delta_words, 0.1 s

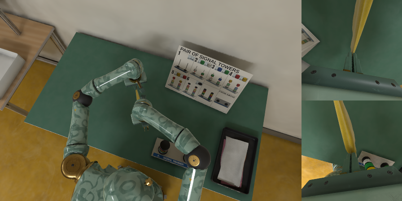R -35 1000 257, 1 100 0, 97 -2 24, 2. L -82 1003 455, 0 100 0, -97 0 -24, 2. Base. Camera 2005, 0 94 35, 100 0 0

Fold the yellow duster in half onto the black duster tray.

R right 0 tipaway 0 open 2 L away 1 open 1 B505493490
